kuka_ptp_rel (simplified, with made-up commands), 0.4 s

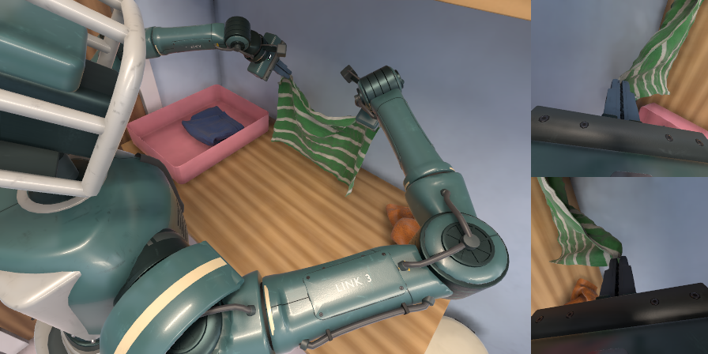R joints 103 36 -89 87 -112 61 -37, 655 -139 1088, 73 18 -65, 67 0 75, 2. L joints 105 40 -93 88 -110 58 -38, 656 166 1078, 73 -17 -66, -67 0 -74, 2. Torso joints 336. Base. Camera 29 -351 1475, 50 47 -72, 70 -72 2

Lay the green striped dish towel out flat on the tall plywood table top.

R: PTP_REL {A1 -0.05, A2 0.84, A3 0.13, A4 0.18, A5 0.33, A6 -0.15, A7 -0.74}
R: GRIP(1.8)
L: PTP_REL {A1 -0.12, A2 0.88, A3 0.10, A4 0.15, A5 0.29, A6 -0.23, A7 -0.80}
L: GRIP(0.0)
